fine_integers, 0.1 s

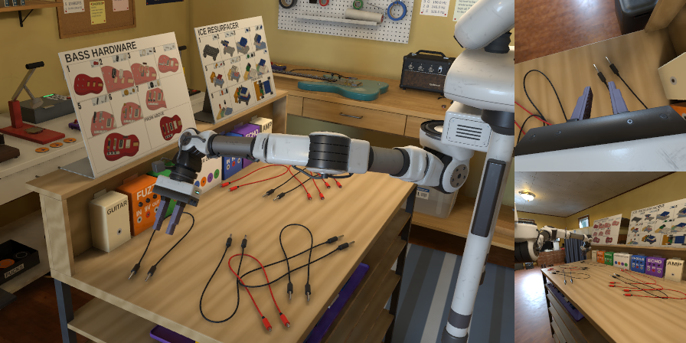R 803 406 956, 2 58 -81, 100 -2 0, 30. Base. Camera 67 1304 1600, 43 -81 -39, -87 -48 3
80277,40636,95550,-18912,-18522,-6084,2989,0,0,0

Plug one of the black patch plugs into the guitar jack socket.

81600,41817,93953,-16054,-20184,-5430,2989,-4,6,0
